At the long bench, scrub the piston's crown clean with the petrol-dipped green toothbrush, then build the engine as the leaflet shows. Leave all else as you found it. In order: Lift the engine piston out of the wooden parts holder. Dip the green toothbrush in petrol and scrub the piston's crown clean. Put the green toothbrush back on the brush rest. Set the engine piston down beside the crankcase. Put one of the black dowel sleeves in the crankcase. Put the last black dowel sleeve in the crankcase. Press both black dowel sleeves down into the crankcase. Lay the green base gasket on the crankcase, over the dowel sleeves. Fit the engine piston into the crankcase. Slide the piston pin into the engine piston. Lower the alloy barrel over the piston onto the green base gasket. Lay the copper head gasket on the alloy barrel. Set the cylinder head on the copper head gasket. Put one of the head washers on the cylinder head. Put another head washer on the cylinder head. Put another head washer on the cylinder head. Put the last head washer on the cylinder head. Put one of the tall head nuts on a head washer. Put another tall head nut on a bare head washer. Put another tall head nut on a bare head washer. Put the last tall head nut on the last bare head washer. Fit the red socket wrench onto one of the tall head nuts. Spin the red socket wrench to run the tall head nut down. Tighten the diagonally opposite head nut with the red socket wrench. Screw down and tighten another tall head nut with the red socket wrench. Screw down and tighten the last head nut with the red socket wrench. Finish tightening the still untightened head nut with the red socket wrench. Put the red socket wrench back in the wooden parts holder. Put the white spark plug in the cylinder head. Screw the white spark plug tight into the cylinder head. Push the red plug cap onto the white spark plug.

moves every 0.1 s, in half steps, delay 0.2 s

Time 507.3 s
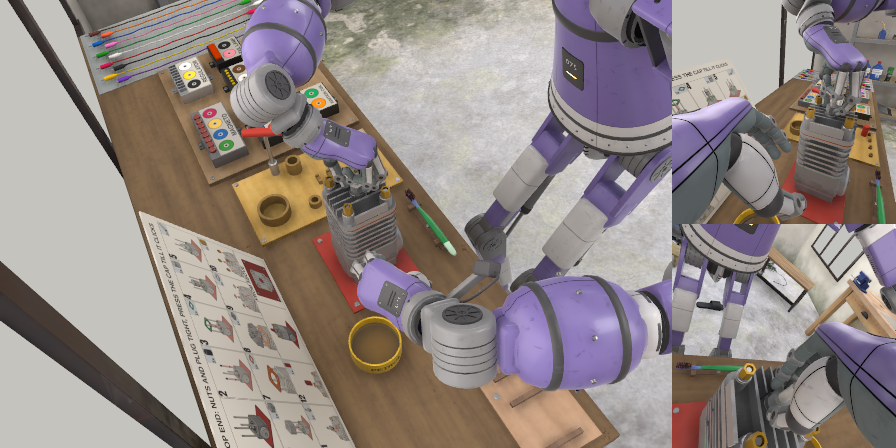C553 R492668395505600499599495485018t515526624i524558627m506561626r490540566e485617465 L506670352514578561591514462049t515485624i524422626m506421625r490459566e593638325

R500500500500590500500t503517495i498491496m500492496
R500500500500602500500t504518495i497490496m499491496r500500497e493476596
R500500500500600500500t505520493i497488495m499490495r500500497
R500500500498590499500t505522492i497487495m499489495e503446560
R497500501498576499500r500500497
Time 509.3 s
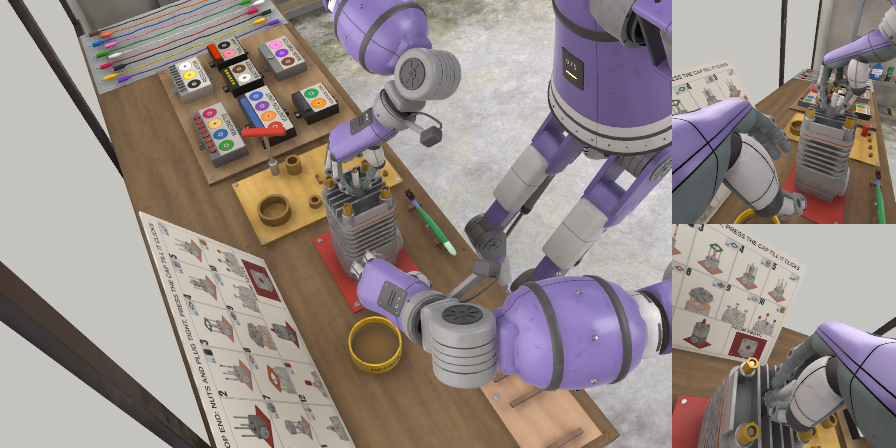C553 R491668394496600500401496516013t516531624i524559626m505559624r490543556e489603454 L506670352514578561591513462049t515485624i524422626m506421625r490459566e593638325

R498500504500604500500e540476439
R498500504500592500500e521522461
R500500504500568500500e502546486
R500500504500542500500
hold
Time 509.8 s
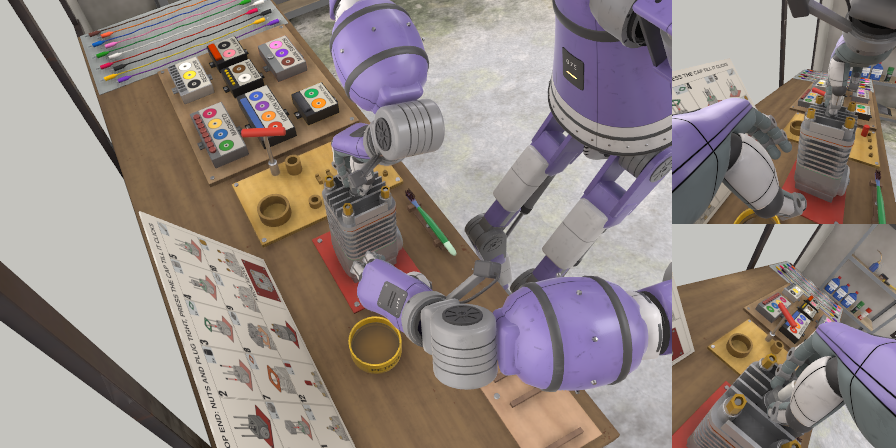C553 R491668395497600504451495587013t516530624i524559626m505558625r490543556e497603440 L506670352514578561591513462049t515485624i524422626m506421625r490459566e593638325

Rt502523492
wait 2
Rt501512497i498493498m500497499
R500500504501496498500t500499500i500499500m500499500
R500500504501494498500i500501500m500501500
R499500502498490499500t500499500i500502500m500502500
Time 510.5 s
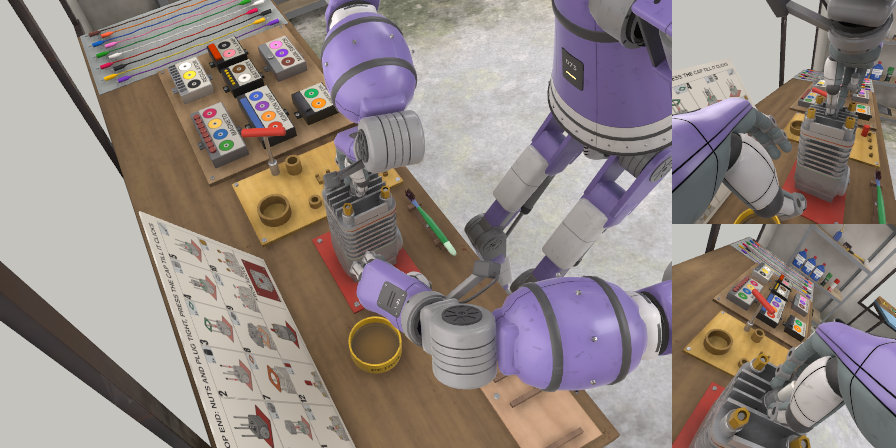C553 R491668395498600504462495593014t516529624i524559626m505558625r490543556e497604440 L506670352514578561591514462049t515485624i524422626m506421625r490459566e593638325

R500500500498478499500t500499500i500503500m500503500
R500502500500458500500t500499500i500503500m500503500e495480513
R498502499500432500500t499496499i500507499m500507500r500499504
R498500499500410500500t499498500r500497506
R500500500500400500500t499500500i500504500r500498508e479464552
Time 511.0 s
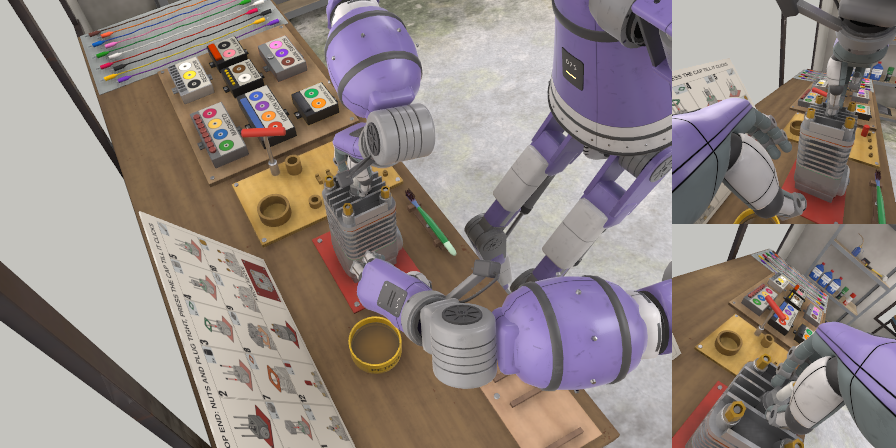C553 R491668395497600504441495581021t516526624i524563626m505562625r490543556e495600443 L506670352514578561591513462049t515485624i524422626m506421625r490459566e593638325

R500500500500398500500m501502500
R500500500501398498500r500500504
R500498500501400498500e475476581
R500500500500400500500m500501501
R502500501498400499500r500500501e479490597
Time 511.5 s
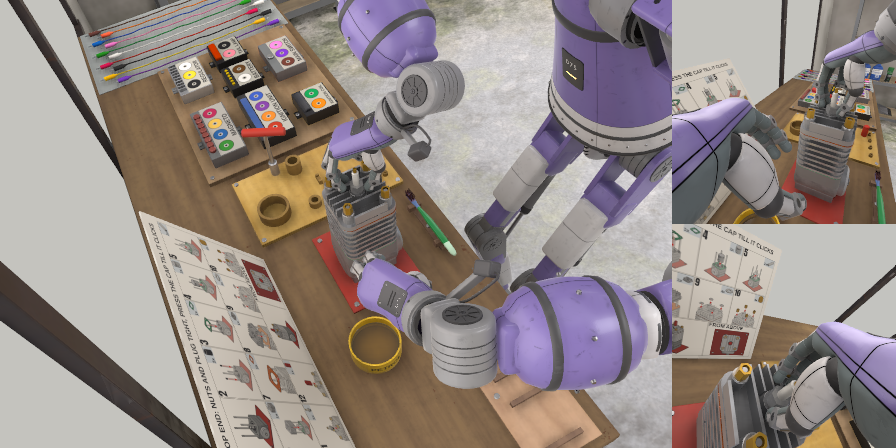C553 R491668395495600500400495500027t515525624i524568626m506567625r490540565e489593460 L506670352514578561591514462049t515485624i524422626m506421625r490459566e593638325

R501500503499398497500
R499500502501400498500e491494594
R498500499500404500500
R498502499499408497500e505478545
R498504499499424497500
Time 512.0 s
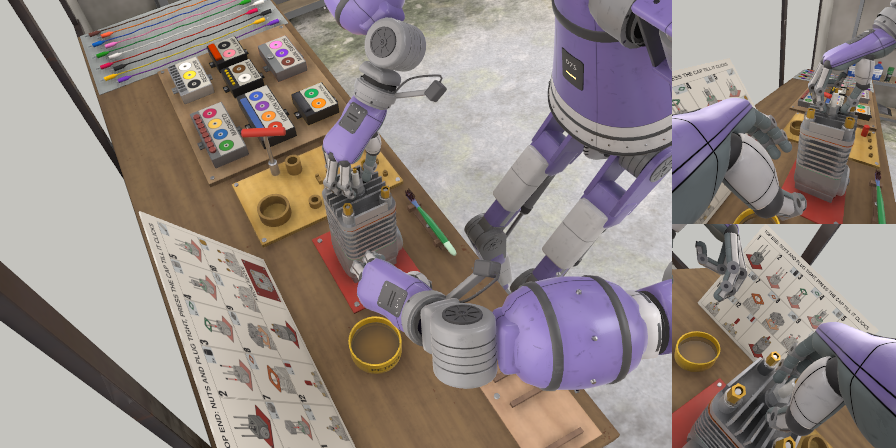C553 R492668395497600497441496419027t515525624i524568626m506568626r490540566e486590484 L506669352514579560591514462049t515485624i524422626m506421625r490459566e593637325

R496496498498446499500
R496498498498458499500e508480490
R494500498500460500500e495514507
R496500498500456500500e481562520
R498498499500446500500e474602531
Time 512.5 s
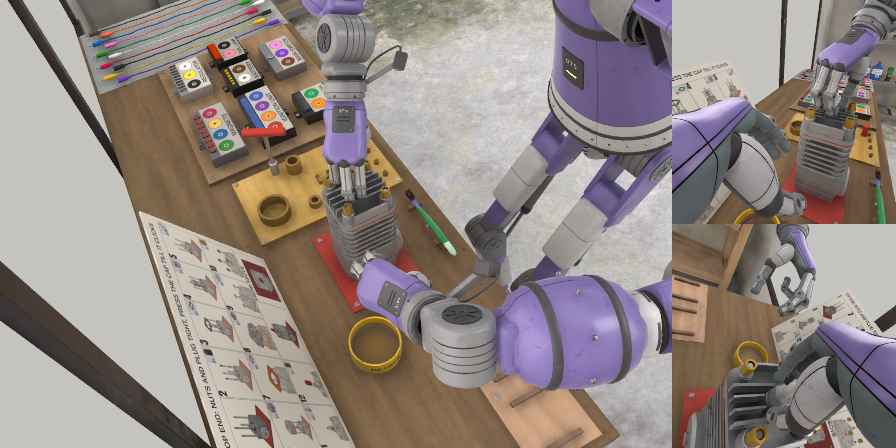C553 R492669395500600496496496400027t515525624i524568626m506568626r490540566e487586486 L506670352514578561591513462049t515485624i524422626m506421625r490459566e593638325

R502504501500436500500e477618519
R499500502500430500500e487604495
R499502502500416500500
R500500500500404500500
R501500498500398500500
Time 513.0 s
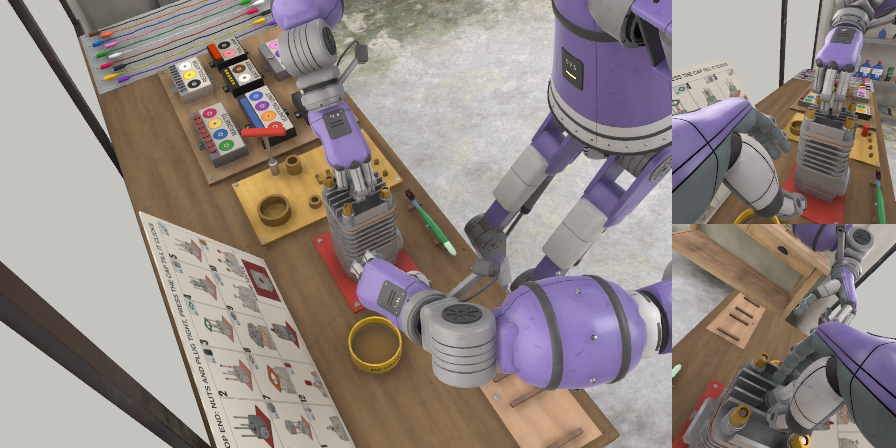C553 R492669395502600497550496413027t515525624i524568626m506568626r490540566e483612487 L506670352514578560591513462049t515485624i524422626m506421625r490459566e593638325

R501500498500402500500e511512401
R503500499500420500500
R501498498501444503500
R500500500501470503500
hold
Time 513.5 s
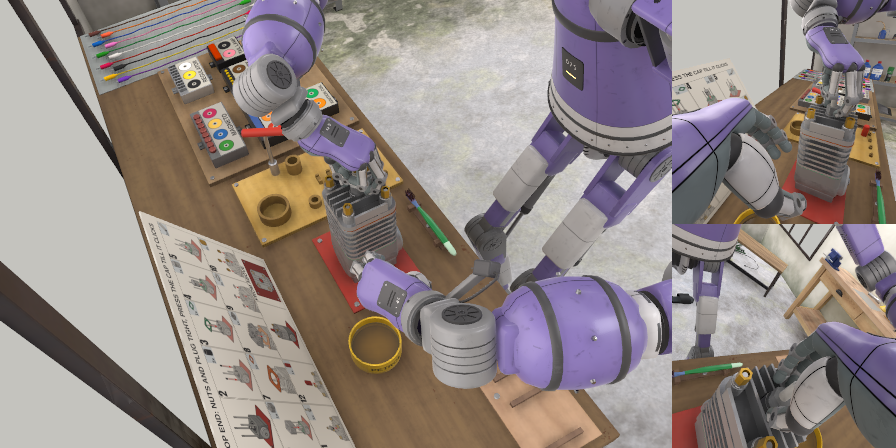C553 R492668395506600499597494478027t515525624i524568626m506568626r490540566e485617465 L506670352514578560591513462049t515485624i524422626m506421625r490459566e593638325

hold
hold
R500500500500496500500t500503500i500496500m500496500
R500500500500490500500t500505500i500494500m500494500
R498500499500490500500i500494500m500494500
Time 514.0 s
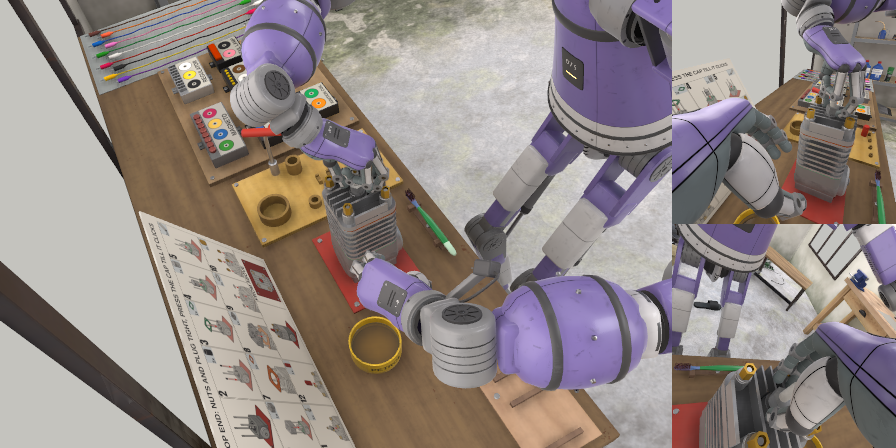C553 R492668395505600499599495486027t515525624i524568626m506568626r490540566e486617463 L506670352514578561591513462049t515485624i524422626m506421625r490459566e593638325

R500500500500490500500t500499500i500494500m500494500
Ri500494500m500499500
R500500500502500501500i500494500
R498500499502518501500t500502500i499498499m500498499
R498500499499542502500t501510498i498495498m500493498r500500499e487496547
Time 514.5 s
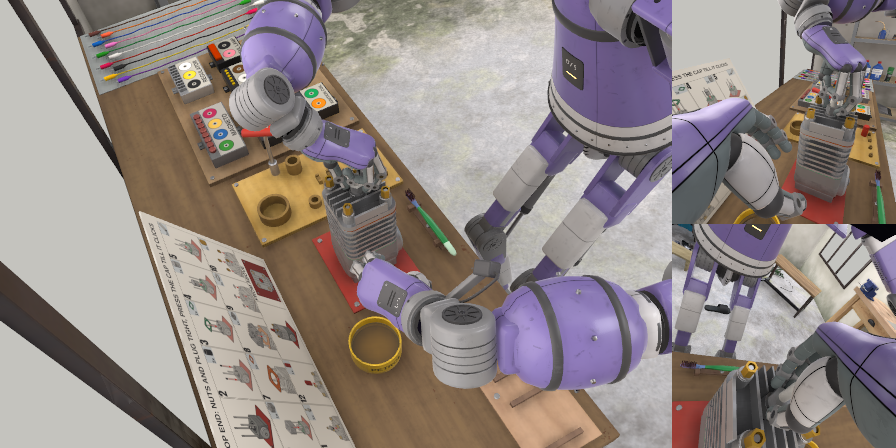C553 R492668395505600500600495494019t515526624i524559626m506562626r490540566e486617461 L506670352514578561591514462049t515485624i524422626m506421625r490459566e593638325

R498502499499570502500t501517495i498492496m500491496r500500497
R497500501500594500500t502521493i498489495m499490495e483488599
R497500501498604499500t503522493i498488495m499489495r500500497
R499500502498604499500t503522493i497487495m499488495r500500497e496468594
R500498500498592499500m500489495
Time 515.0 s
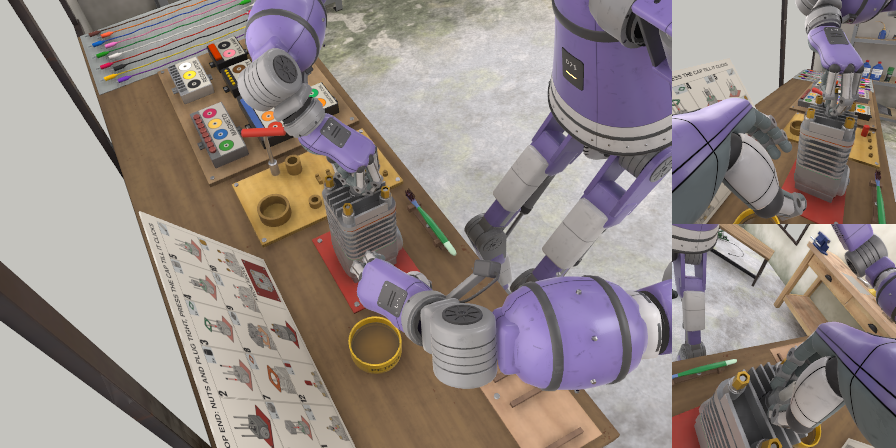C553 R492669395503600498580496440014t514530624i524559625m506560625r490540563e483615481 L506670352514578561591514462049t515485624i524422626m506421625r490459566e593638325

R497500501498578499500t504521493r500500497e506442544
R497500501500572500500
R499500502500568500500r500501497
R499500502500562500500e506462507
R501500503500560500500e500508506
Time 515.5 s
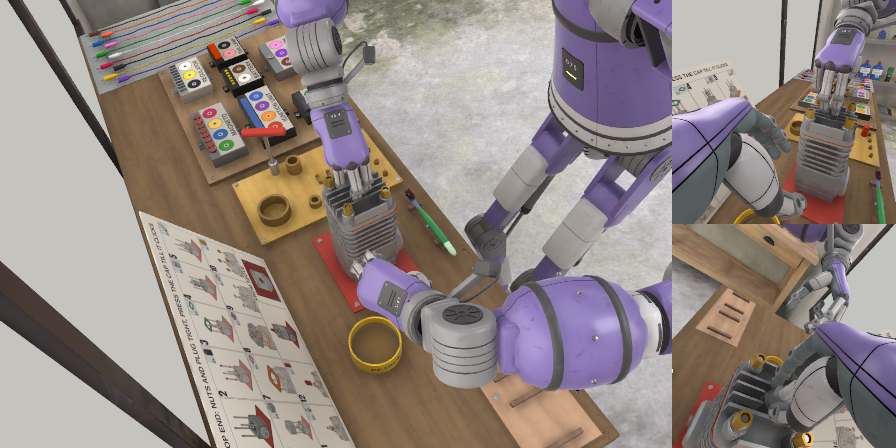C553 R492669394501600496515496401013t515530624i524559625m506559625r490540559e484599491 L506670352514578561591514462049t515485624i524422626m506421625r490459566e593638325

R499500502500568500500i497486495r500501498e495532502
R499500502499578502500
R499500502499588502500
R497500501499598502500e497510434
R497500501500604500500
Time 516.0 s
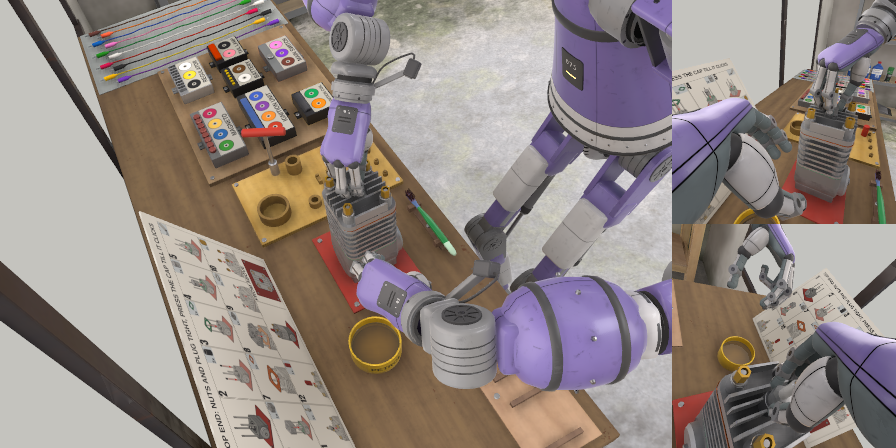C553 R492669394498600496453496412013t515531624i524559626m506560625r490542556e483604487 L506670352514578561591513462049t515485624i524422626m506421625r490459566e593638325

R499500502502604501500e508506397
R499500502502606501500
R499500502501606503500e523506397
R499500502502608501500e532486401
R499500502502606501500e540462408
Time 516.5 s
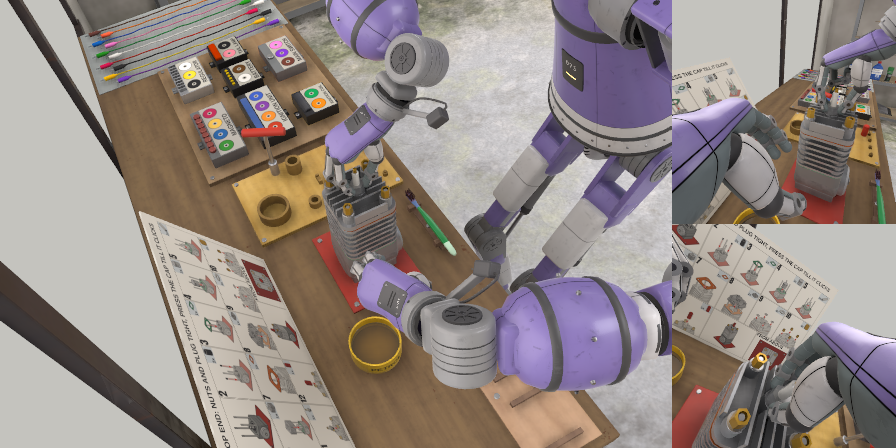C553 R491669394497600499401496487013t515530624i524559626m506559625r490542556e486606462 L506670352514578561591513462049t515485624i524422626m506421625r490459566e593638325

R498500504502604501500e544456419
R498500504501606503500e545466428
R499500502499600502500
R501500503500578500500e511534472
R501500503501552498500e502538490
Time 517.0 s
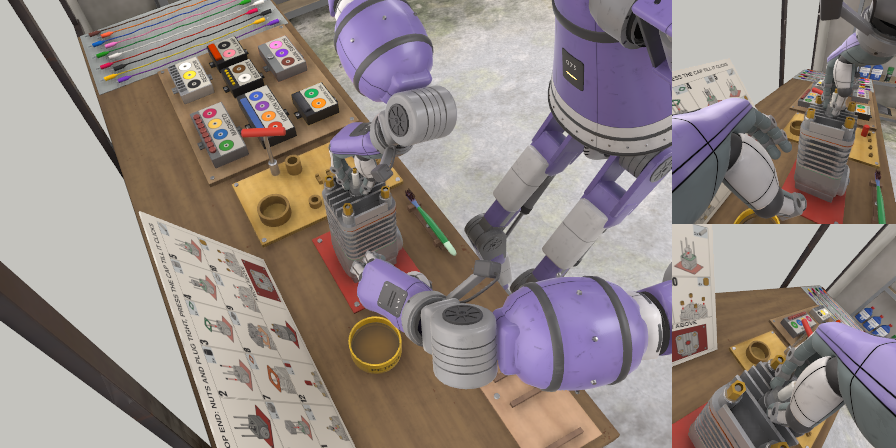C553 R491669395497600503434495575013t515529624i524558626m506558625r490542556e496600442 L506670352514578561591514462049t515485624i524422626m506421625r490459566e593638325

R499500502500526500500
Rt502523492m499491496r500501500
hold
hold
R501500503500496500500t502516495i498491497m500494497
